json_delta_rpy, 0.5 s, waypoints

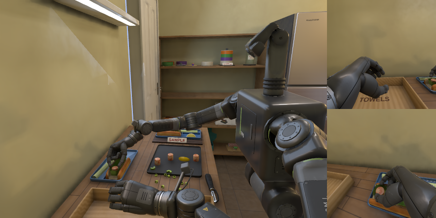R 608 -116 928, 6 71 -70, 100 -8 0, 16, tips 15 25 124, 15 68 125, 6 44 67, -10 41 59, -22 40 54. L 488 182 1003, 58 -58 -57, -79 -22 -58, 29, tips 15 -25 125, 21 -69 126, 4 -69 125, -12 -70 121, -27 -72 109. Base. Camera 334 699 1404, 6 -96 -26, -100 -5 -2

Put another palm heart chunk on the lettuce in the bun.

{"right": {"position": {"x": -43.5, "y": -24.8, "z": 38.6}, "rotation": {"roll": -0.2, "pitch": 0.1, "yaw": 6.9}, "grip": 0.24, "thumb": {"thumb_x": 0.0, "thumb_y": -5.0, "thumb_z": 0.0}, "index": {"index_x": 0.0, "index_y": 5.0, "index_z": 0.0}, "middle": {"middle_x": 0.0, "middle_y": 0.0, "middle_z": 6.5}, "ring": {"ring_x": 0.0, "ring_y": -0.1, "ring_z": 3.6}, "little": {"little_x": 0.0, "little_y": 0.0, "little_z": 3.0}}, "left": {"position": {"x": 0.2, "y": 0.2, "z": -0.1}, "rotation": {"roll": 0.1, "pitch": 0.0, "yaw": 0.0}, "grip": 0.31, "thumb": {"thumb_x": -0.1, "thumb_y": -0.1, "thumb_z": 0.0}, "index": {"index_x": 0.0, "index_y": -0.1, "index_z": 0.0}, "middle": {"middle_x": 0.0, "middle_y": 0.3, "middle_z": 0.0}, "ring": {"ring_x": 0.0, "ring_y": 0.8, "ring_z": 0.0}, "little": {"little_x": -0.1, "little_y": -0.1, "little_z": 0.0}}}
